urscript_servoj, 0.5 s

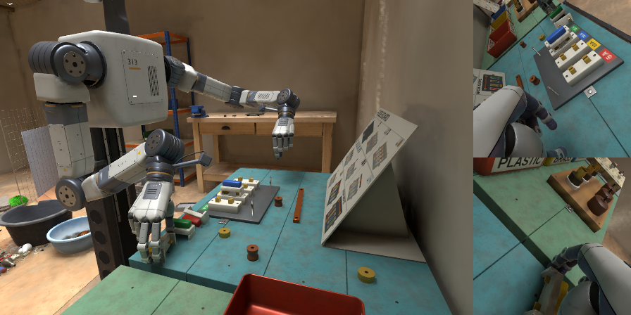R joints -7 0 -5 125 -39 -107 65, 381 -295 820, -1 0 -100, 25 -97 0, 73, tips 15 3 125, 24 91 125, 6 91 125, -10 40 66, -22 39 59. L joints 52 56 -59 92 102 -70 -64, 509 243 898, 0 0 -100, -3 100 0, 13, tips 15 -27 125, 15 -67 125, 6 -43 74, -10 -40 66, -21 -39 60. Torso joints 724. Base. Camera 734 -684 1138, -38 89 -25, 92 38 -5
servoj([-0.1189, 0.0032, -0.0911, 2.1733, -0.6726, -1.8621, 1.1415]) # right
rq_move(62) # right
set_thumb([0.015, 0.003, 0.125]) # right
set_index([0.024, 0.091, 0.125]) # right
set_middle([0.006, 0.091, 0.125]) # right
set_ring([-0.010, 0.040, 0.066]) # right
set_little([-0.022, 0.039, 0.059]) # right
servoj([0.9064, 0.9752, -1.0327, 1.6118, 1.7866, -1.2233, -1.1105]) # left
rq_move(221) # left
set_thumb([0.015, -0.027, 0.125]) # left
set_index([0.015, -0.067, 0.125]) # left
set_middle([0.006, -0.043, 0.074]) # left
set_ring([-0.010, -0.040, 0.066]) # left
set_little([-0.021, -0.039, 0.060]) # left
set_torso([0.724])
set_base([0.000, 0.000, 0.0000])

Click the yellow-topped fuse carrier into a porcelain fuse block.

servoj([-0.1213, 0.0056, -0.0917, 2.1757, -0.6685, -1.8583, 1.1366]) # right
rq_move(95) # right
set_thumb([0.015, 0.006, 0.125]) # right
set_index([0.024, 0.084, 0.125]) # right
set_middle([0.006, 0.080, 0.125]) # right
set_little([-0.021, 0.039, 0.059]) # right
rq_move(222) # left
set_index([0.015, -0.066, 0.125]) # left
set_middle([0.006, -0.043, 0.073]) # left
set_ring([-0.010, -0.040, 0.065]) # left
set_base([0.000, 0.000, 0.0001])
